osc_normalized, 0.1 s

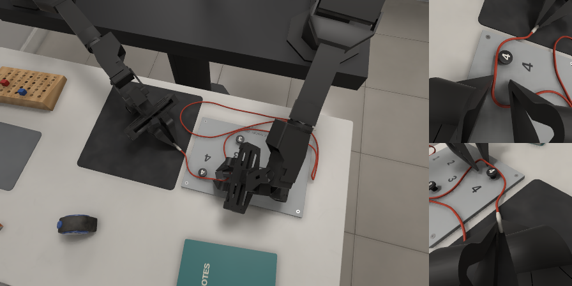R 484 138 816, 37 60 -71, 87 -49 5, 5. L 543 278 821, -8 -57 -81, -100 3 8, 24. Camera 707 329 1467, -35 -12 -93, -26 97 -3

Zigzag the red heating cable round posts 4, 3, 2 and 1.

[0.000, 0.000, 0.000, 0.000, 0.000, 0.000, 1.00, -0.002, 0.000, 0.065, -0.002, -0.013, -0.006, 0.30]
